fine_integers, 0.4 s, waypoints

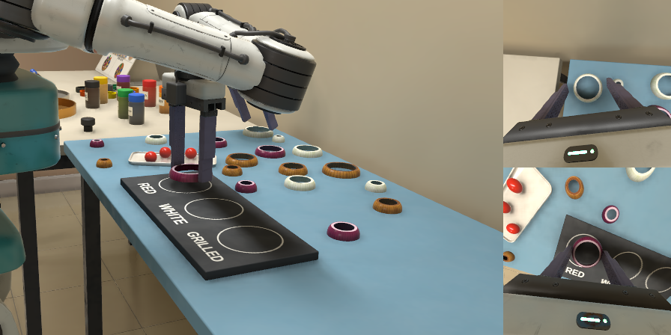R 374 -71 44, 0 0 -100, 9 -100 0, 75. L 755 241 38, 46 4 -89, 8 -100 0, 95. Camera -146 -954 361, 57 77 -29, 81 -58 5
37382,-7069,4449,31365,1383,59,7489,75502,24094,3799,-30261,-1264,-7424,9500

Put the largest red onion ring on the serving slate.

36691,-6380,3949,31418,1405,-13,7400,75528,24052,3771,-30263,-1262,-7428,9500
